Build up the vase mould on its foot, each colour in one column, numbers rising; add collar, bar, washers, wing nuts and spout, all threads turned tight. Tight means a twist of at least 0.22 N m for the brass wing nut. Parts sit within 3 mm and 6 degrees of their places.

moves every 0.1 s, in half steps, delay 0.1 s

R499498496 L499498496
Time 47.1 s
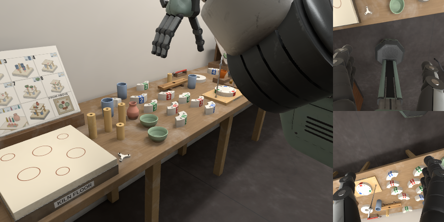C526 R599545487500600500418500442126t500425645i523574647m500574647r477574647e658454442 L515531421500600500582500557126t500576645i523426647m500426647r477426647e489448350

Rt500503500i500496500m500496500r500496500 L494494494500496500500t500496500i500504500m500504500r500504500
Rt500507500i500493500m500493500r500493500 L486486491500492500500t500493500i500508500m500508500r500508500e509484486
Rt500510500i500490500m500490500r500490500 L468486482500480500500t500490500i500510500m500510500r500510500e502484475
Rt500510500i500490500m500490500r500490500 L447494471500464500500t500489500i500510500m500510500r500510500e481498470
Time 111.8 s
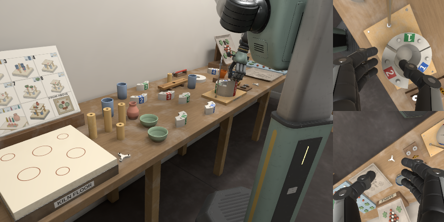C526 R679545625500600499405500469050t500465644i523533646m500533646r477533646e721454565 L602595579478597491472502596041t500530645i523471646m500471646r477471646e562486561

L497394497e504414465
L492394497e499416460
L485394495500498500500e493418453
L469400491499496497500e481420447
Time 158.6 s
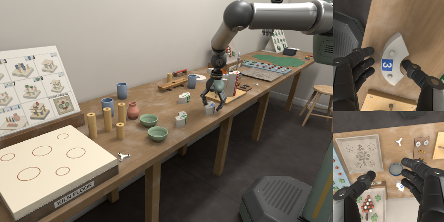C526 R676545662500600500432500426050t500465644i523533646m500533646r477533646e743454631 L567622532500600500409500542054t500537645i523465646m500465647r477465647e566511470

hold
hold
Lt500498500i500501500m500502500r500502500
Lt500495500i500505500m500505500r500505500
Lt500491500i500508500m500509500r500509500
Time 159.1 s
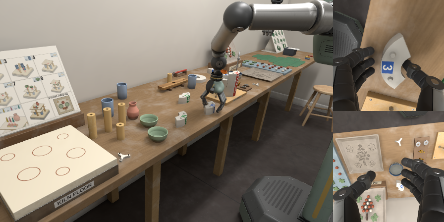C526 R676544662500600500432500426050t500465644i523533646m500533646r477533646e743454631 L568624532500600500409500542053t500536645i523465646m500466647r477465647e566512470

Lt500489500i500511500m500511500r500511500
L501498498t500488500i500512500m500512500r500512500
Lt500497500i500501500m500502500r500502500
Lt500487496i500505498m500506498r500506498
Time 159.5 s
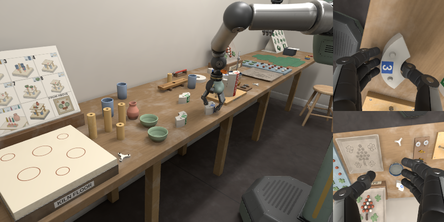C526 R676544662500600500432500426050t500465644i523533646m500533646r477533646e743454631 L567624532500600500409500542031t500526645i523477646m500477647r477477647e566512470

Lt500477490i500510496m500511496r500510496
Lt500470485i500516495m500517494r500516494
Lt500474487i500513496m500519493
Lt500473487i500515496m500522493r500516495
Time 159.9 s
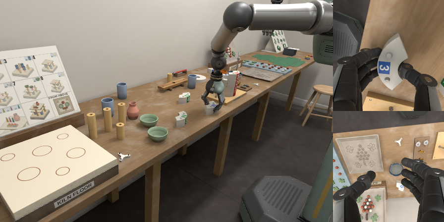C526 R676544662500600500432500426050t500465644i523533646m500533646r477533646e743454631 L567624532500600500409500542026t500520643i523479645m500476646r477480645e566512470

Lt500474488
hold
L503496499
L503482499
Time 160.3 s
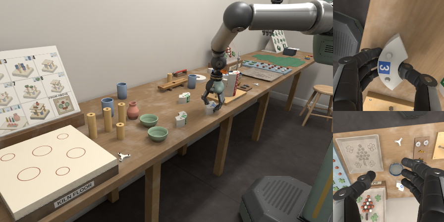C526 R676544662500600500432500426050t500465644i523533646m500533646r477533646e743454631 L567624532500600500409500542026t500520643i523480645m500477647r477481645e566512470

L500462500
L502434501500498500500t500475489i500513495m500520493r500514495
L505410504500496500500
L518398510500490500500
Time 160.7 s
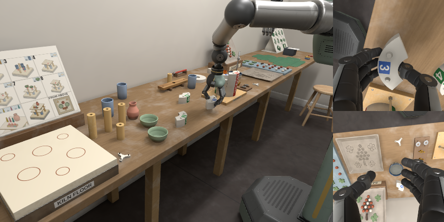C526 R676544662500600500432500426050t500465644i523533646m500533646r477533646e743454631 L568614532500600500409500541026t500520643i523480646m500477647r477481645e566508468

L529402519499480497500e502454507
L543412530499470497500t500476490m500519493r500513496e503446529
L556424541499462497500e504444544
L568442547499454497500e505448557
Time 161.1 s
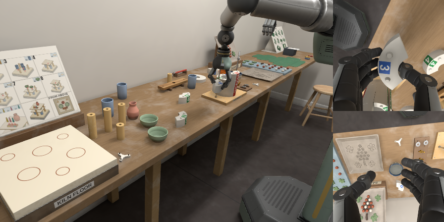C526 R676545662500600500432500426050t500465644i523533646m500533646r477533646e743454631 L575594537501600500403501524026t500521643i523480645m500477647r477481646e567498468

L575452552499448497500t500476490i500512496e507452566
L574462554499446496500e507468566
L570466554501446496500t500477490e507482564
L562468558501446496500e509484565
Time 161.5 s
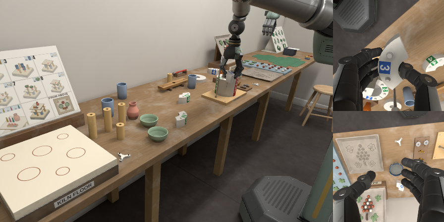C526 R676544662500600500432500426050t500465644i523533646m500533646r477533646e743454631 L591584548503600500401503486026t500521643i523480645m500477647r477481646e568488481

L550468562501448496500e517470565
L541468570501448496500e520468564
L530468572501448496500e517482559
L518468576503448497500e516492557
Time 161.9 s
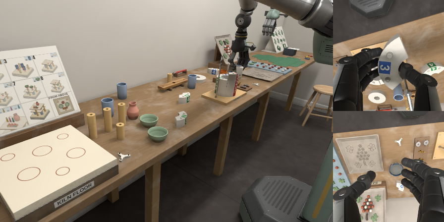C526 R676545663500600500432500426050t500465644i523533646m500533646r477533646e743454631 L601578563505600502414506449026t500521643i523480645m500477647r477481646e572482495

L508468581503446497500e518496557
L501468583503448497500t500478491m500518494r500512496e522498559
L495470587504448499500e524498559
L494480589504448499500
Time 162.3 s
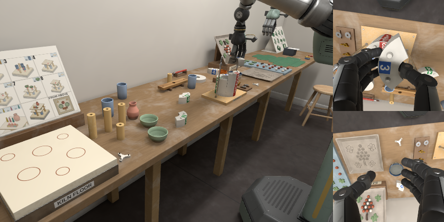C526 R676545663500600500432500426050t500465644i523533646m500533646r477533646e743454631 L602571582506600506441509419026t500521643i523480645m500477647r477481646e576481507

L494498583503450499500e531502564
L494528572504456499500e529510561
L495552551504468501500e519528549
L497556527502482501500e508536532
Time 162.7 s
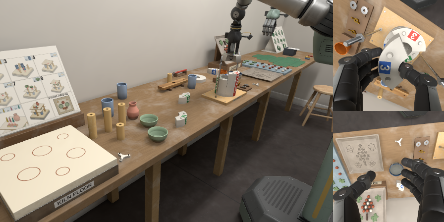C526 R677545663500600500432500426050t500465644i523533646m500533646r477533646e743454631 L601574600504599510473511404026t500521643i523481645m500477647r477481646e582482521

L498540506e501526515
L499520496
hold
L501498496502500501500
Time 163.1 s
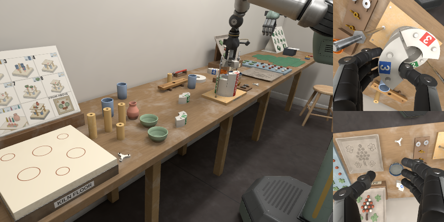C526 R676545663500600500433500426050t500465644i523533646m500533646r477533646e743454631 L601581602504599510478511403026t500521643i523481645m500477647r477481646e583487526

hold
hold
hold
hold
L498496493
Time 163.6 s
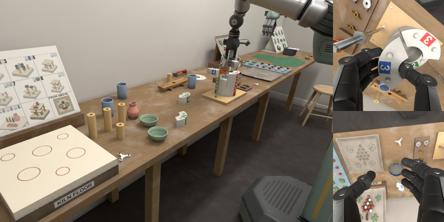C526 R677545663500600499432500426050t500465644i523533646m500533646r477533646e743454631 L601581602503599511478511403026t500521643i523481645m500477647r477481646e583487525

L498496493
Lt500479492
hold
hold
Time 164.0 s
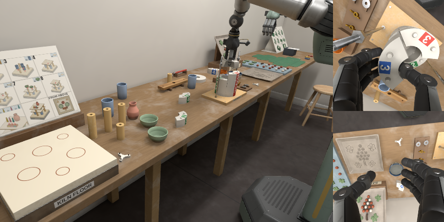C526 R677545663500600500432500426050t500465644i523533646m500533646r477533646e743454631 L600581602503599511478511403026t500521644i523481645m500477647r477481646e582487525

L501502498496500499500
L503506499492500499500
L502512501489500500500i500511496m500517494r500511496
L502520501489502500500t500479492
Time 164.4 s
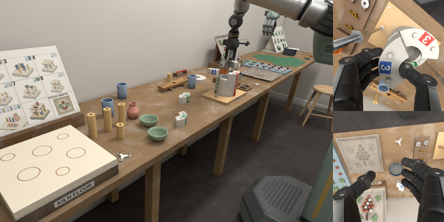C526 R677545662500600500432500426050t500465644i523533646m500533646r477533646e743454631 L600582602504600508478509403026t500522644i523481645m500478647r477482646e584487527

L503534499i500510496
L501544496
L498536493500500500500
L499524491
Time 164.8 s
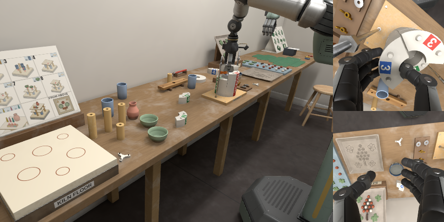C526 R677545663500600499432500426050t500465644i523533646m500533646r477533646e743454631 L601590602504600503477504403026t500522644i523481645m500478646r477482646e586492532

L500516494
L502512494
L501506496
hold
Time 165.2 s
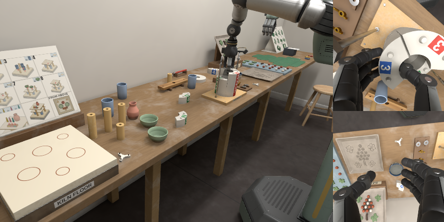C526 R677545663500600500433500426050t500465644i523533646m500533646r477533646e743454631 L601594602504600503477504403026t500522644i523481645m500478646r477482646e585495532

hold
Lt500489497i500505499m500508498r500505499
Lt500499500i500501500m500501500r500501500
Lt500501500i500499500m500499500r500499500
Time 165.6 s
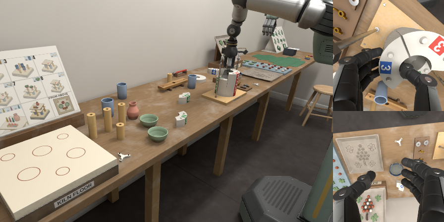C526 R677545663500600500432500426050t500465644i523533646m500533646r477533646e743454631 L601594602504600503477504403027t500522644i523481645m500478646r477482646e585495532

hold
Lt500500499i500499500m500499500r500499500
Lt500500499i500499500m500499500r500499500
Lt500504500i500495500m500495500r500494500
L501500498t500510500i500490500m500492499r500488500
Lt500511501i500490501m500492500r500489501
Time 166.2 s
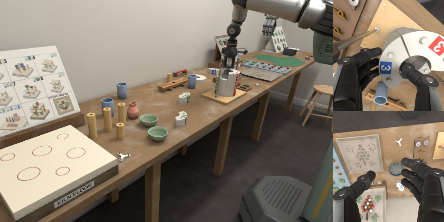C526 R677545663500600500432500426050t500465644i523533646m500533646r477533646e743454631 L601595602504600503477503403033t500525644i523478645m500475647r477479646e585495532

Lt500507501m500495500
Li500496501
Lt500501500
Lr500499500
hold
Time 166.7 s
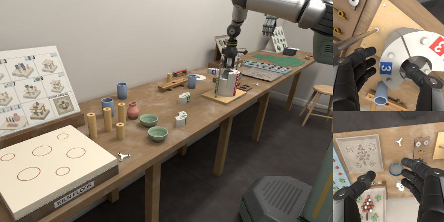C526 R677545663500600500432500426050t500465644i523533646m500533646r477533646e743454631 L601595602504600503477503403049t500534645i523468647m500467646r477468647e585495532

hold
L499482496t500503500i500497500m500497500r500497500
L499460496
L499430496e505456491
L496408492500502500500e508442488
